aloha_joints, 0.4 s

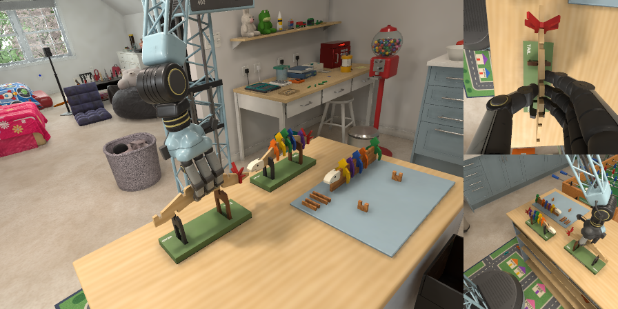R joints 35 78 -11 74 35 37 -66, 645 -463 145, 7 16 -98, 100 -5 7, 2, tips 0 -14 175, 30 10 178, 0 11 178, -30 11 178. Torso joints 926. Camera 1201 -792 542, -71 55 -44, 65 75 -10
[0.618, 1.357, -0.184, 1.286, 0.617, 0.639, -1.147, 0.01, 0.000, -0.014, 0.175, 0.030, 0.010, 0.178, 0.000, 0.011, 0.178, -0.030, 0.011, 0.178, 0.926]

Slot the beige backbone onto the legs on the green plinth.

[0.659, 1.388, -0.150, 1.253, 0.629, 0.643, -1.173, 0.00, 0.000, 0.011, 0.162, 0.030, -0.004, 0.171, 0.000, -0.005, 0.171, -0.030, -0.002, 0.172, 0.926]
